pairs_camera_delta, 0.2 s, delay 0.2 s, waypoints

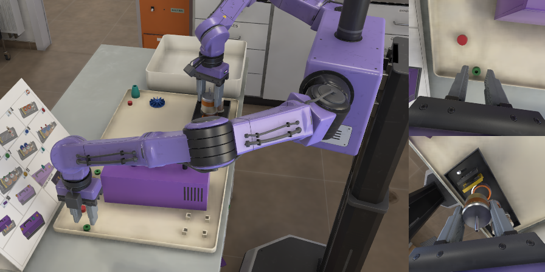R 16 -112 1292, -3 79 61, -85 -34 40, 47. L -299 205 1086, -2 79 62, 98 13 -13, 31. Base. Camera 1742, 2 -79 -62

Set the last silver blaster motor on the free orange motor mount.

R: position x=-5 y=+29 z=+46 rotation rx=+0.2 ry=+0.1 rz=-0.1 grip=-8 | L: position x=+0 y=+0 z=+0
